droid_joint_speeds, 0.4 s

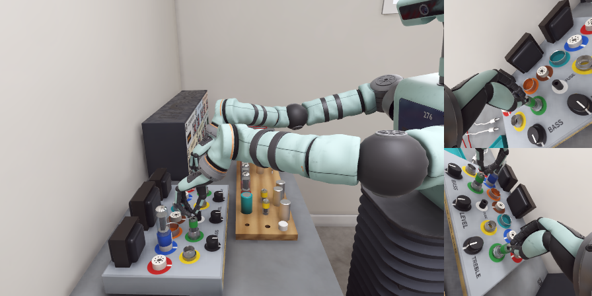R joints 76 26 -39 61 76 -81 32, 681 -64 128, 0 0 -100, 87 50 0, 0, tips 12 34 103, 18 45 105, 3 48 105. L joints 91 44 -77 71 82 -70 74, 685 146 127, 0 -1 -100, -100 0 0, 0, tips 13 -34 103, 18 -45 105, 3 -48 105. Torso joints 223. Base. Camera 579 711 494, 5 -94 -35, -100 -4 -3

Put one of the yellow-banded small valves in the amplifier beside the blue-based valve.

[-0.30, 0.54, 0.13, 0.96, 0.33, -0.41, 0.37, 0.62, 0.000, -0.044, 0.003, 0.001, 0.044, 0.001, 0.000, 0.037, -0.001, 0.24, 0.21, -0.14, 0.83, 0.15, -0.72, 1.28, 0.58, 0.001, 0.040, 0.005, 0.000, -0.038, 0.002, 0.000, -0.030, 0.000, 0.001, 0.000, 0.000, 0.000]
